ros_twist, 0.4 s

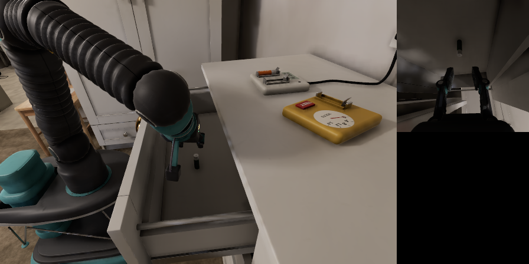R 497 -197 111, 13 59 -80, -98 22 0, 40. Camera 502 -587 409, 4 82 -57, 99 -9 -6

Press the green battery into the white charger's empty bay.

twist: {linear: {x: 0.015, y: 0.001, z: -0.136}, angular: {x: 0.00, y: 0.00, z: 0.00}}
gripper: {position: 0.040}
